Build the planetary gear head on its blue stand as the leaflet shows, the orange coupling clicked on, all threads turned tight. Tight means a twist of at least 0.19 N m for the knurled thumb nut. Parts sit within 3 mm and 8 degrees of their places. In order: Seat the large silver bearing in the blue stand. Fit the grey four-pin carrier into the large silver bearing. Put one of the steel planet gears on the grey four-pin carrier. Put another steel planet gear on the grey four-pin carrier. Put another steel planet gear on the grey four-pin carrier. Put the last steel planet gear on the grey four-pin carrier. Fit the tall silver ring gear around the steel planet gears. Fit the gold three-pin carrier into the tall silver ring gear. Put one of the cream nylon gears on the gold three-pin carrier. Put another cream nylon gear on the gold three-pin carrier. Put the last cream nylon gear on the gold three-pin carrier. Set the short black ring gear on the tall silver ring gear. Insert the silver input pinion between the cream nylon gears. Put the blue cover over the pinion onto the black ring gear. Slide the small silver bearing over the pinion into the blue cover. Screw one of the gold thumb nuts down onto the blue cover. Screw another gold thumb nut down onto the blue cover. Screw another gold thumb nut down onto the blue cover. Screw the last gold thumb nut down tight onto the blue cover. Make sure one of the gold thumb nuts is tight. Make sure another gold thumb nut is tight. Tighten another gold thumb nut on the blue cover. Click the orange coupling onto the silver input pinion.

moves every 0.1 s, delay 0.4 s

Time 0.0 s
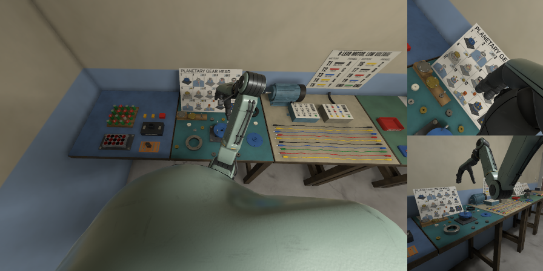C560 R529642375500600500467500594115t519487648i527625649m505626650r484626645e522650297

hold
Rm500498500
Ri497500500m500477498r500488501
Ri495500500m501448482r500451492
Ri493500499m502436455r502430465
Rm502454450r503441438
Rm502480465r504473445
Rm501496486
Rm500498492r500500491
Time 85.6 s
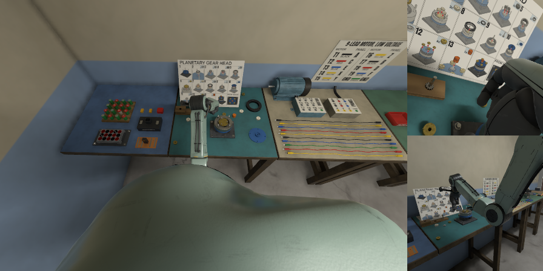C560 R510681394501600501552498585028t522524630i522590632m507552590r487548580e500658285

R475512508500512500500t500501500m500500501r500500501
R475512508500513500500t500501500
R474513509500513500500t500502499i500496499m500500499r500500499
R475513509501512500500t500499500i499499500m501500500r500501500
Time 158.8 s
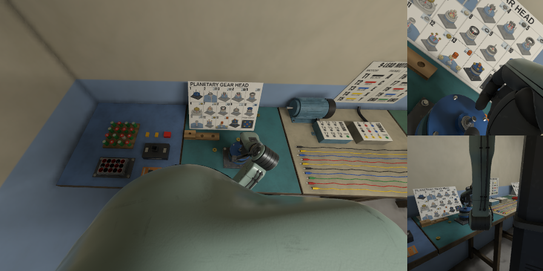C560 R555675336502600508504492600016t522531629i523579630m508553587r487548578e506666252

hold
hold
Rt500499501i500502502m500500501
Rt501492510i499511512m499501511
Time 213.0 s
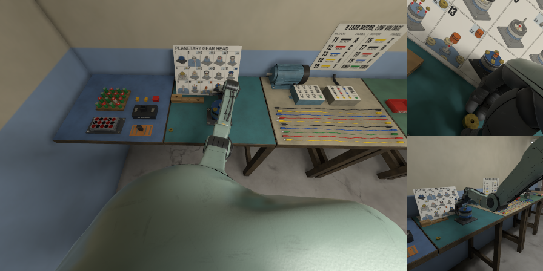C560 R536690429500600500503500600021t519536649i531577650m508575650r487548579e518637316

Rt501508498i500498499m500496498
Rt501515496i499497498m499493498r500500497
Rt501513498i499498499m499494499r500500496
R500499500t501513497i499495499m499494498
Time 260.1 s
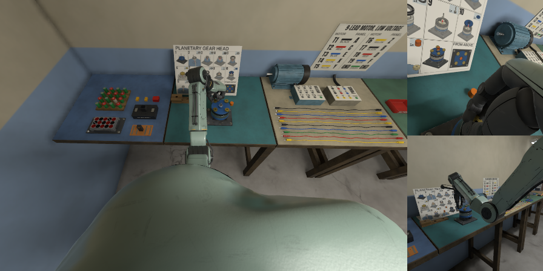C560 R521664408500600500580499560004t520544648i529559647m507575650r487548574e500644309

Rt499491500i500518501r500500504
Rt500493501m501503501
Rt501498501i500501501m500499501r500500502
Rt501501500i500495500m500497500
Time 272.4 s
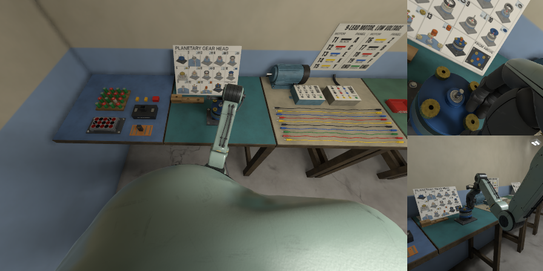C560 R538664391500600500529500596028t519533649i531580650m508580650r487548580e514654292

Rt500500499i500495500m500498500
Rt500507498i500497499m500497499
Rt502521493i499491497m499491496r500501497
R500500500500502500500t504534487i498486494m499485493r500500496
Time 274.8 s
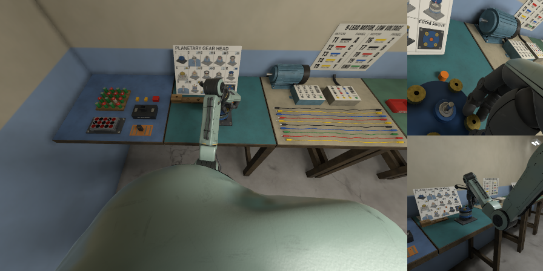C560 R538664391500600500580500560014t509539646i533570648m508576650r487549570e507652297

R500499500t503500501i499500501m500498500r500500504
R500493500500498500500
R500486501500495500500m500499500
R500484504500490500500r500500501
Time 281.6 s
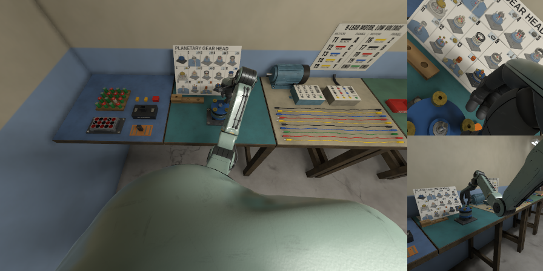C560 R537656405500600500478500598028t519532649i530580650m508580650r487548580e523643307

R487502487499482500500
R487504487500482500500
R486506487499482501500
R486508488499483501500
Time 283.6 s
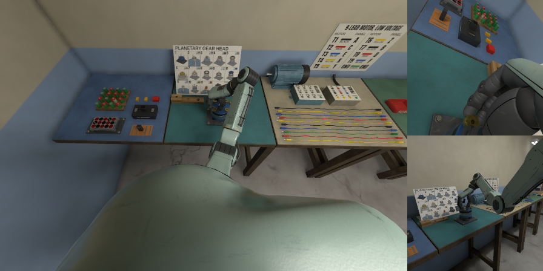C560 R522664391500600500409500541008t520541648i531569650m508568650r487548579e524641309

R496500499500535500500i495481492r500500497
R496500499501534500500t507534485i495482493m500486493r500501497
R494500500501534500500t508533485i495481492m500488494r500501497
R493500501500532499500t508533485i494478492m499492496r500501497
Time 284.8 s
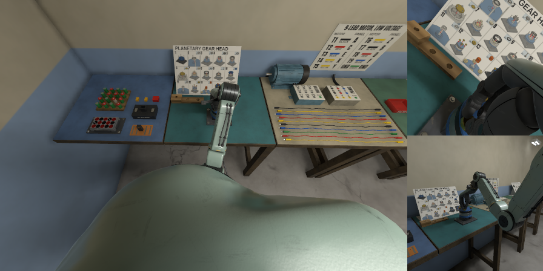C560 R522662391500600501489499599000t519550646i532568650m507555644r487550569e512654293

R500507501500494501500t497489501i499506500m501512503r500500503
R499507502500498501500t497481502i498507499m501517504r500499506
Rt498477503m500518505r500499507
Rt500476504i499501500m500519506
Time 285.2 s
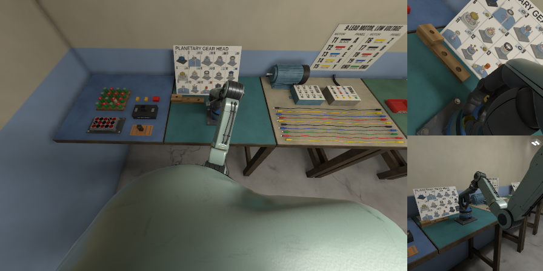C560 R522662391501600500472500596000t519548646i533575650m507555643r487549571e515653296

R502506498t501478504i499499500m500518506r500500503
R501500500t502499501m501520508r500500502
R500494502500499500500t501508500m501520508
R500489503499496500500t501510499m501517506
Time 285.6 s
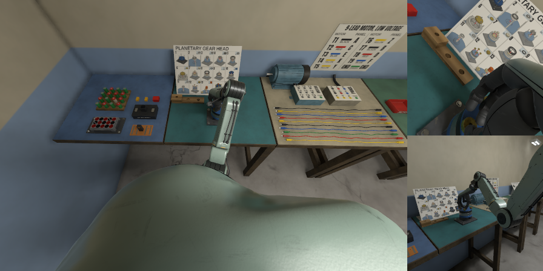C560 R522662392500600500470500595021t517534647i531581650m508568644r487548577e515652296

R500485501500491500500m500497499
R500490499500482500500t500503500m500491498
R500497499500474501500
R501502500499470501500m500496499
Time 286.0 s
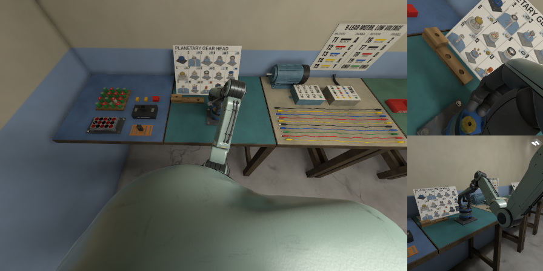C560 R522659391500600500468500595036t519529649i531580650m508589652r487548579e516651297

R501504501500471500500
R501507501500479500500
R500510499500488500500
R500512499500494500500
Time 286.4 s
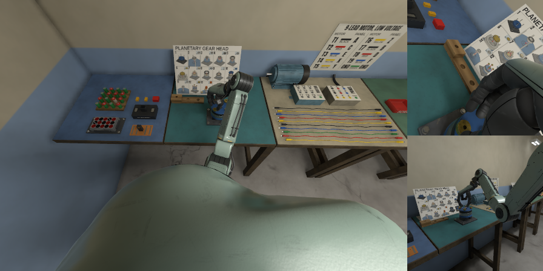C560 R522657391500600500441500581029t519532649i531579650m508581650r487548579e519648301

R500512500
R500508500
hold
hold
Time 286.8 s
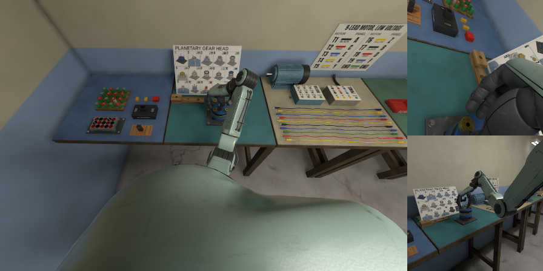C560 R522661391500600500421500561028t519532649i531580650m508580650r487548579e523644306

hold
hold
R500501501500487500500t500504500i500497500m500496500
R500502501500475500500t500505500i500496500m500495500
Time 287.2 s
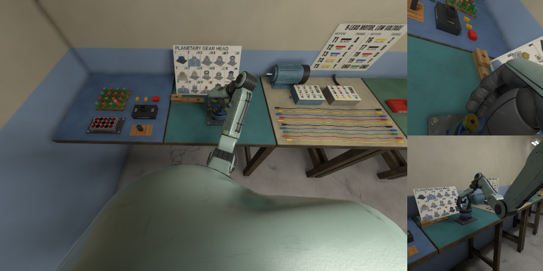C560 R522664391500600500421500561028t519532649i531579650m508580650r487548579e522645305

R501501501500482501500t500505500i500496500m500495500
Rt500505500i500496500m500495500
R500501500500499500500t500499500i500496500m500495500
Rt500499500i500495500m500495500
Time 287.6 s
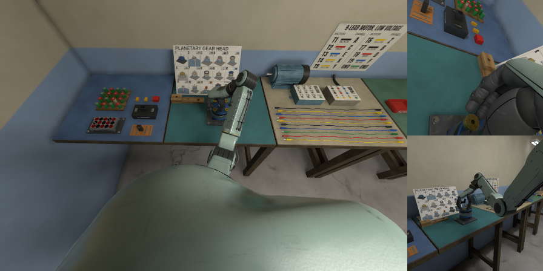C560 R522664391501600500413500550025t519534649i531578650m508578650r487548579e523644307

Ri500495500m500494500
R500501499499503500500i500495500m500494500
R500501499499515500500i500494500m500494500
R500502498500528500500t501509498i499495498m500496498
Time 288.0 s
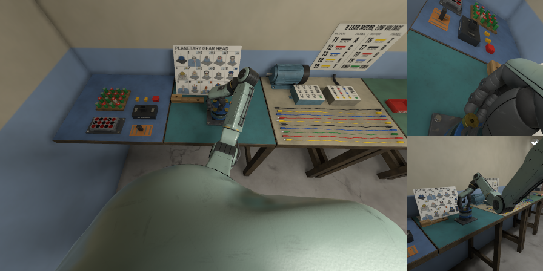C560 R522664391500600500408500540017t519537649i531574650m508572650r487548580e524640310

R499501498500533500500t502524493i497489496m499491495r500501497
R499501498500534500500t504536486i496483493m499484491r500500496
R499501499500535500500t505536485i496482493m499482490
R498501500500535500500t506534485r500500497
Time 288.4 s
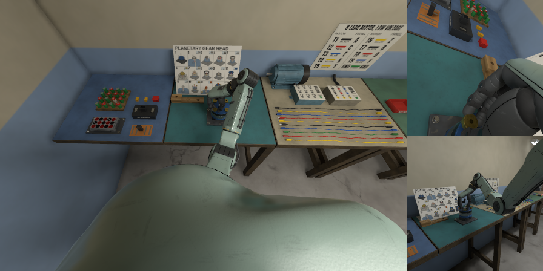C560 R522664391500600500416500554013t519535649i532570651m508566651r487548580e524642308

R495501499500535500500t506534485i495480492r500500497
R494501498501532499500t509534485m495485492r500500497
R493501496500519499500t511519492i496479492m496487494r500501497
R494501496500506500500i496480492m495482490r500501497
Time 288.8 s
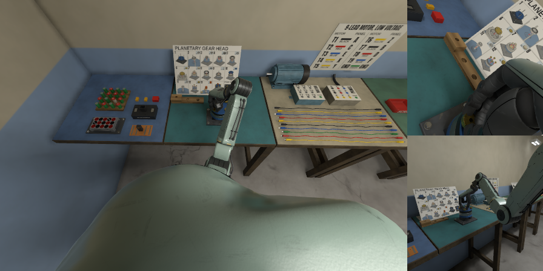C560 R522664391500600500454500589005t517543647i532570651m511564649r487548576e518650298

R495501496500499500500t511506499i497488495m496488493r500500501
R497502495499496500500t507486506i500506500m498504498r500499505
R499501495499492500500t506473508i500513501m501514500r500499507
R499501496499490501500t506469509i501513501m499513500r500500506
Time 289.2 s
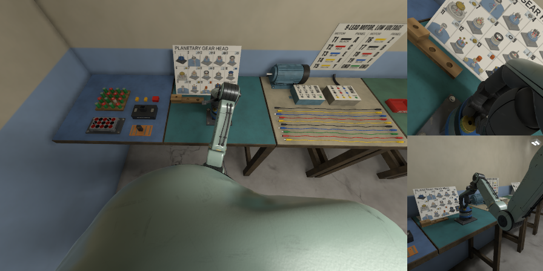C560 R522664392500600501490499600000t508562640i530564650m510565651r487549571e512654292

R499502497499489501500t508466509i501512500m499509500r500500504
R499505498499489501500t512470507i500506500
R500503500500493501500t517479503i500502500
Rt506500500
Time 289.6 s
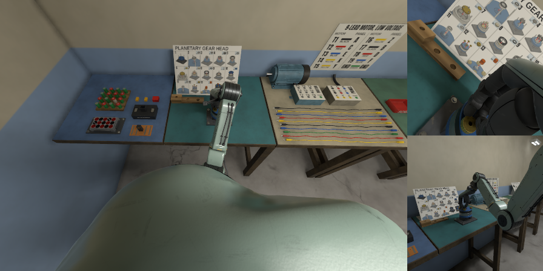C560 R522663392500600501480499598006t508551643i530575650m508577650r487548578e513653294

R500500500500500500500t500509499
Rt496511499
hold
hold
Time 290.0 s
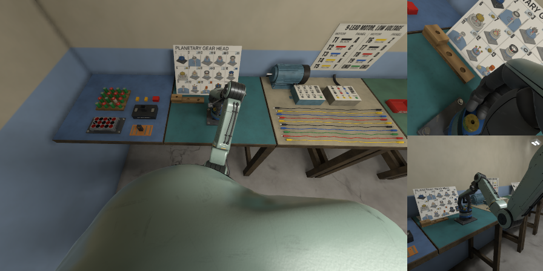C560 R522664391500600500470500595040t523521650i531580650m508580650r487548580e515653294

Rt499501500
hold
hold
hold
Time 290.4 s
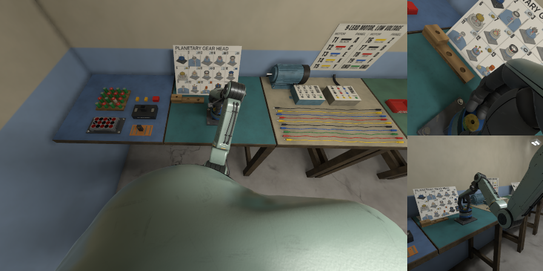C560 R522664391500600500470500595029t520532649i531580650m508580650r487548580e515653295

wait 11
R500500499500484500500
R499500499500468500500
R500500500500463500500
R501500500500463500500t500501500i500499500m500498500
R500500500500463500500t500505500i500495500m500495500
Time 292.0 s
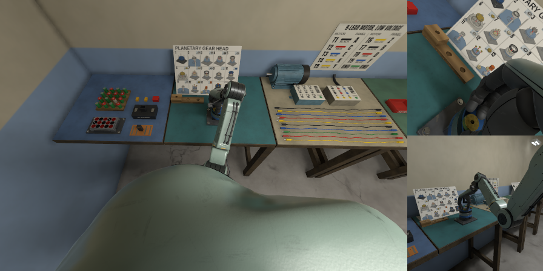C560 R522664391500600500467500594028t519532649i531580650m508580650r487548580e515653295

R500500500500465501500
R500501500499478501500t500504500i500495500m500495500
Rt500504500i500495500m500495500
R500501500500499500500t500504500i500495500m500495500
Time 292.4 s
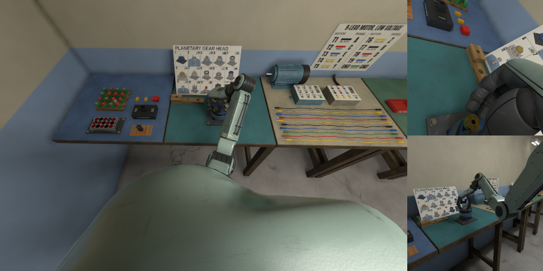C560 R522664391501600500422500563027t520533649i531579650m508579650r487548580e521647303

Rt500505500i500495500m500495500
Rt500505500i500494500m501495500
R499501500500503500500t501513496i499494498m500494497r500500498
R499502500500515500500t503528489i497486494m499486493r500500496
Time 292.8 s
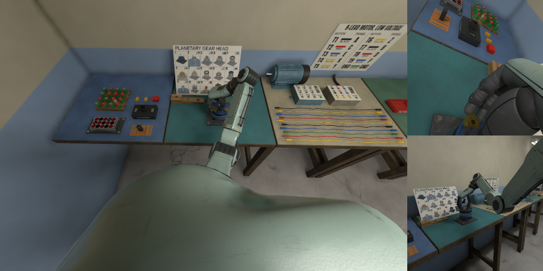C560 R522664391500600500408500540015t520538649i531572650m508572650r487548580e524640310

R499501499500528500500t505539482i496481492m498481490
R499501499500533500500t505537484r500500496
R498501500500534500500m500484492r500500497
R497500500500535500500r500500497
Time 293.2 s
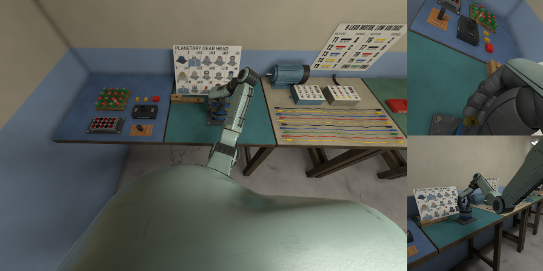C560 R522664391500600500410500544008t520541649i531568650m508569650r487548579e524641309

R497500500501535500500t508535484r500501497
R495500501501535499500
R494501503501532499500i493479492m501492496r500501497
R495504504500520500500t507525488r500501497
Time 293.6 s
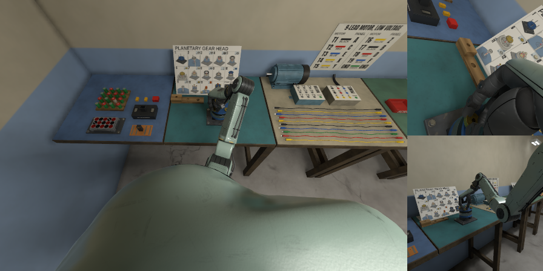C560 R522664391500600499443500582000t515545647i532567650m505563647r487548574e520649300

R495507505t506525489
R497508504499499500500t504515494i496488494m499500499r500500501
R497509503500496500500t502496500i500504499m500512502r500499507
R497509503500493500500t501482503i499510500m501520504
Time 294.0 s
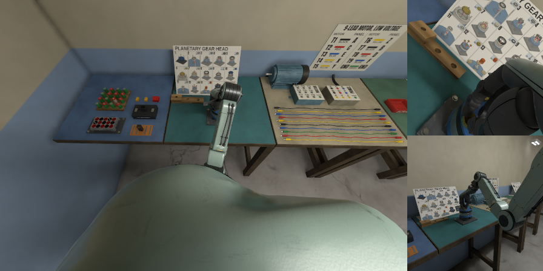C560 R522662391500600501488499599000t517553645i533569651m508556645r487550570e513654294

R498509503499490501500t501481503i499512500m501517504r500499507
R500508502499489501500t502479504i499513501m500517505r500499505
R501508500499489500500t503479504i499505500m500516505
Rt502479504i500501500m500517505
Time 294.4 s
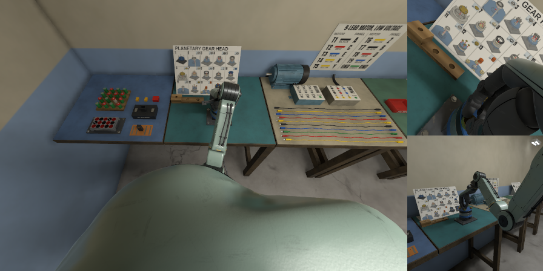C560 R521662391501600501484499599000t518549645i532570649m508564645r487549575e513654294

R501509498499498501500t502477504i500498500m500509503
Rt502476504m500499500
Rt502474504m500495499
R500502500t500495501
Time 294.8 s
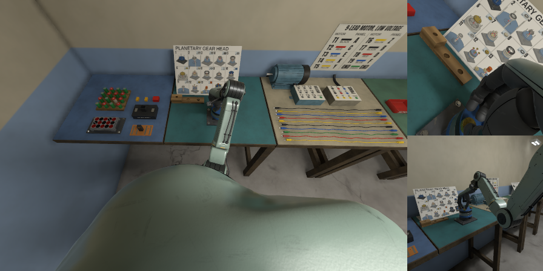C560 R522662392501600501471500596018t519543646i530581650m508580650r487548579e515652296

R500494500t498510499
R499488500500499500500t498513499
R500484501500496500500t499510499
R500484501500492500500
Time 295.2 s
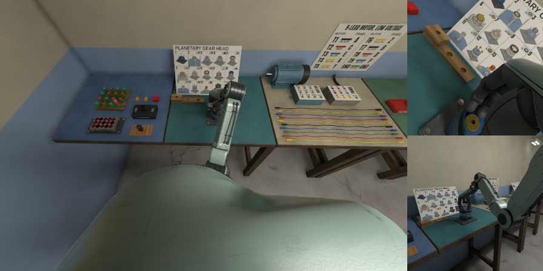C560 R522664391500600500470500595042t521519650i531580650m508581650r487548580e515653294

R500490500500483500500
R500498500500474500500
R501502500500471500500
R501504500500472500500
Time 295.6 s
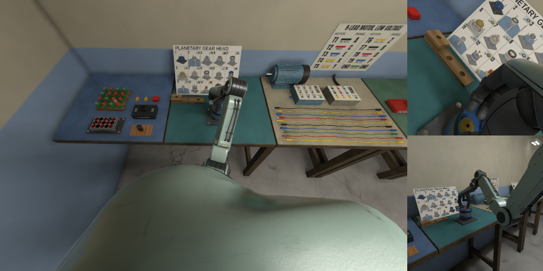C560 R522658391500600500464500593028t520532649i531579650m508580650r487548580e517651298

R501507500500478500500
R500511500500486501500
R500513500500494501500
R500513500
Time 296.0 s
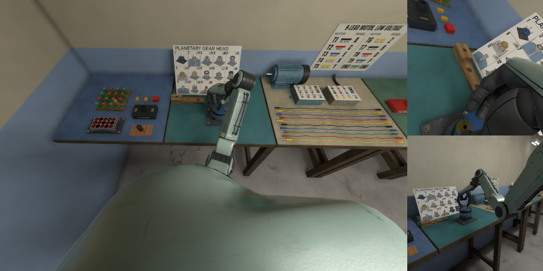C560 R522658391500600500433500574028t520533649i531579650m508580650r487548580e520647303

R500508499500500500500
hold
hold
hold
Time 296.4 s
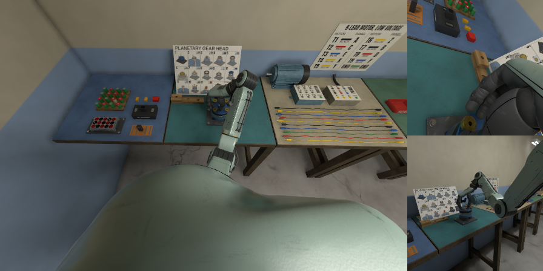C560 R522663391500600500421499561028t520533649i531579650m508580650r487548580e522645305

hold
hold
hold
hold
hold
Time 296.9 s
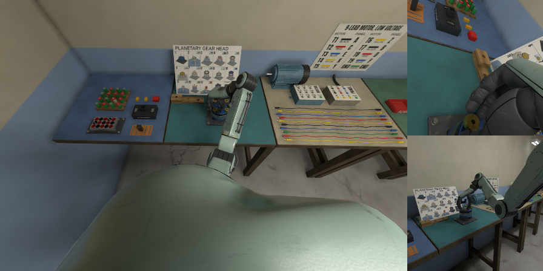C560 R522664391500600500421500561028t520533649i531579650m508580650r487548580e522645304

hold
hold
hold
hold
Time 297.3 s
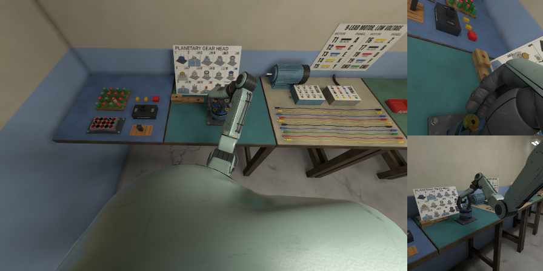C560 R522664391500600500421500561028t520533649i531579650m508580650r487548580e522645304

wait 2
R500492501
R502483503500501500500t500498500i500502500m500502500
R509477511500504500500t500496500i500504500m500504500
R517476520500506500500
R526485530500510500500
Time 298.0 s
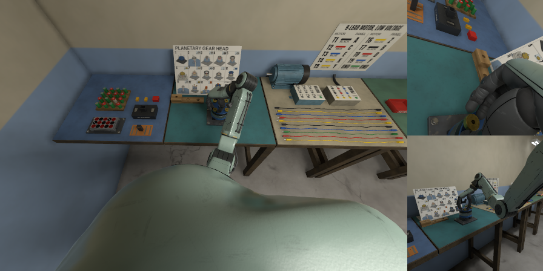C560 R522664391500600500421500561028t520533649i531579650m508580650r487548580e522645304

R533497537500513500500
R534508539500513500500
R534516539500513499500
R531523536501513499500
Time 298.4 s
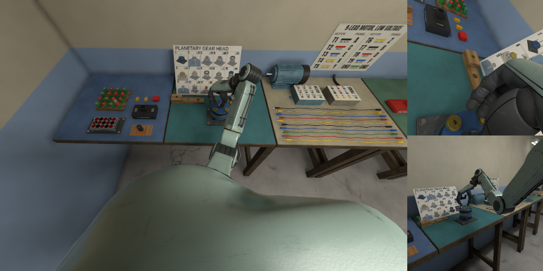C560 R527654398500600500425500566035t519529649i531583650m508583650r487548580e527637313

R528528532502512499500
R524534526502509499500
R519537521502507499500
R512533514502505499500
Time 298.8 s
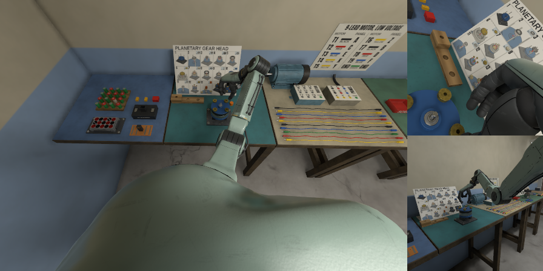C560 R540657412499600498438501578035t519529649i531583650m508584650r487548580e532629318

R506525507502503499500
R502515502
hold
hold
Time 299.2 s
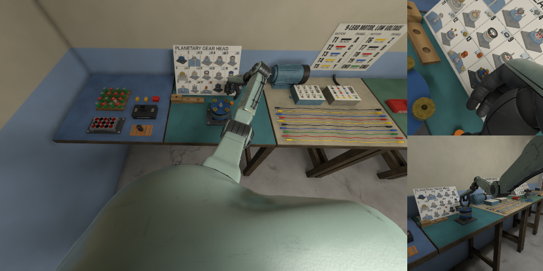C560 R551673425499600499451501587035t519529649i531583650m508584650r487548580e536620324

hold
R500506500
R500512501
R500519501
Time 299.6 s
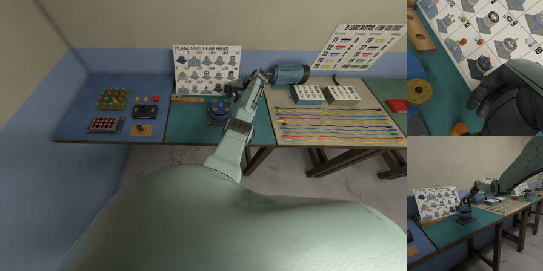C560 R553679426499600500452500588035t519529649i531583650m508584650r487548580e536620324

R500522501t500503500i500498500m500498500
R500520500t500507500i500494500m500495500
R500513500500500499500m500495500
R500507499t500505500i500494500m500495500
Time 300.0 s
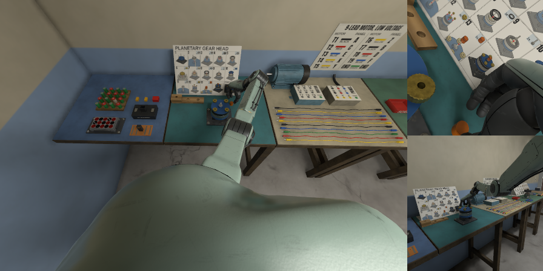C560 R553681426500600500452500588035t519529649i531583650m508584650r487548580e536620324

Rt500504500i500494500m500495500
Rt500504500i500494500m500495500
R500500500t500505500i500494500m500494500
Rt500500499i500499500m500494500
